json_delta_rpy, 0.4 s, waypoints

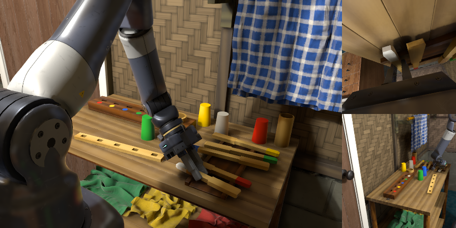R 442 -113 25, -12 -69 -71, 99 -16 -1, 16. Base. Camera -135 -358 466, 79 46 -40, 51 -86 2

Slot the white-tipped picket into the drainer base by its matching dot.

{"arm": {"position": {"x": 50.5, "y": 61.6, "z": 107.8}, "rotation": {"roll": 9.6, "pitch": -23.3, "yaw": -12.2}, "grip": 0.07}}
